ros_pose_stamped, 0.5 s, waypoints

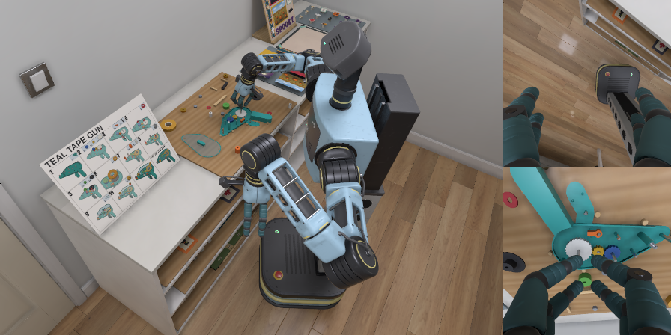R 360 -368 95, 17 -16 -97, 64 77 -1, 9, tips 18 -13 131, 19 12 131, -19 12 131, -19 -12 131. L 304 336 294, 0 -1 -100, 0 -100 1, 112, tips 19 66 131, 19 -66 131, -19 -66 131, -19 66 131. Base. Camera 346 870 1064, -3 -66 -75, -100 -2 6
right_pose: {position: {x: 0.3596, y: -0.3681, z: 0.0950}, orientation: {x: 0.339, y: 0.933, z: -0.046, w: 0.107}}
right_gripper: {position: 0.0088}
right_thumb: {thumb_x: 0.0184, thumb_y: -0.0125, thumb_z: 0.1309}
right_index: {index_x: 0.0186, index_y: 0.0124, index_z: 0.1310}
right_middle: {middle_x: -0.0186, middle_y: 0.0125, middle_z: 0.1311}
right_ring: {ring_x: -0.0186, ring_y: -0.0124, ring_z: 0.1307}
left_pose: {position: {x: 0.3045, y: 0.3361, z: 0.2944}, orientation: {x: 1.000, y: 0.001, z: -0.002, w: 0.004}}
left_gripper: {position: 0.1117}
left_thumb: {thumb_x: 0.0186, thumb_y: 0.0661, thumb_z: 0.1310}
left_index: {index_x: 0.0186, index_y: -0.0661, index_z: 0.1311}
left_middle: {middle_x: -0.0186, middle_y: -0.0661, middle_z: 0.1310}
left_ring: {ring_x: -0.0186, ring_y: 0.0661, ring_z: 0.1310}
base: {forward: 0.0000, left: 0.0000, turn_left: 0.000}

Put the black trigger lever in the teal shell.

right_pose: {position: {x: 0.3573, y: -0.3743, z: 0.0930}, orientation: {x: 0.340, y: 0.933, z: -0.042, w: 0.107}}
right_gripper: {position: 0.0096}
right_thumb: {thumb_x: 0.0184, thumb_y: -0.0128, thumb_z: 0.1310}
right_index: {index_x: 0.0186, index_y: 0.0129, index_z: 0.1312}
right_middle: {middle_x: -0.0186, middle_y: 0.0130, middle_z: 0.1313}
right_ring: {ring_x: -0.0186, ring_y: -0.0131, ring_z: 0.1309}
left_pose: {position: {x: 0.3019, y: 0.3285, z: 0.2976}, orientation: {x: 1.000, y: 0.000, z: -0.001, w: 0.000}}
base: {forward: -0.0369, left: -0.1158, turn_left: -0.003}
